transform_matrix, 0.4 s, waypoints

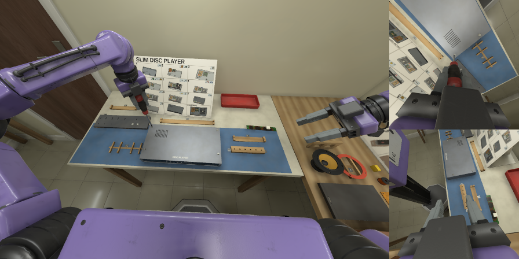R 362 -332 259, 2 70 -71, 100 -3 0, 55. L 505 237 210, 0 0 -100, -61 79 0, 30. Base. Head 2 55. Camera 122 3 590, 57 2 -82, 4 -100 0
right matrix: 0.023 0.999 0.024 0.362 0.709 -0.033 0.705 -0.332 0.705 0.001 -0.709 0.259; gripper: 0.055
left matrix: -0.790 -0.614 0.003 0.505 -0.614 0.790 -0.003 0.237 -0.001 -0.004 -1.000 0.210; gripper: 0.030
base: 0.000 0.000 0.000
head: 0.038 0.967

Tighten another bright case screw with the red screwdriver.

right matrix: 0.023 0.999 0.025 0.361 0.708 -0.034 0.705 -0.332 0.705 0.001 -0.709 0.259
left matrix: 0.281 -0.960 -0.003 0.507 -0.960 -0.281 -0.003 0.236 0.002 0.003 -1.000 0.210; gripper: 0.021
base: 0.000 0.000 0.001
